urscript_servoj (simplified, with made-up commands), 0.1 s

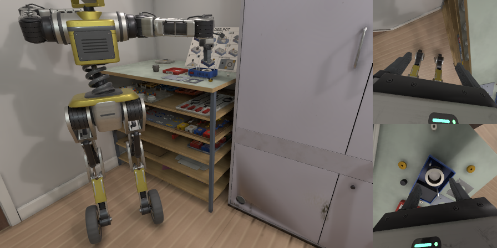R joints 94 133 -88 108 -92 96 -103, 115 -595 950, 0 0 -100, -98 20 0, 70. L joints 102 15 -91 95 -79 91 -99, 403 -1 1003, 0 0 -100, 0 -100 0, 110. Torso joints 389. Base. Camera -1120 -3 1156, 86 -31 -41, -35 -93 -3
right: servoj([1.6489, 2.3126, -1.5372, 1.8774, -1.5976, 1.6741, -1.8038])
right: rq_move(94)
left: servoj([1.7735, 0.2593, -1.5845, 1.6645, -1.3722, 1.5912, -1.7358])
left: rq_move(0)
set_torso([0.389])
set_base([0.000, 0.000, 0.0000])

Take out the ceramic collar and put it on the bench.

right: servoj([1.6491, 2.3137, -1.5623, 1.8814, -1.6069, 1.6500, -1.7977])
left: servoj([1.7745, 0.2592, -1.5831, 1.6643, -1.3707, 1.5920, -1.7357])
set_base([0.000, 0.000, -0.0001])
